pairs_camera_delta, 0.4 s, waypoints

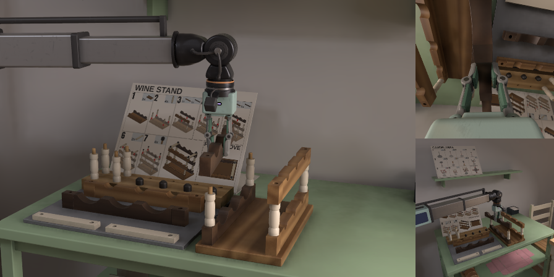R 25 23 1395, -2 97 23, -98 -6 18, 24. Camera 1336, 1 -97 -23

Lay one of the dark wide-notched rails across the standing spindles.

position x=+33 y=+14 z=+5 rotation rx=-0.1 ry=+9.4 rz=+1.7 grip=-24
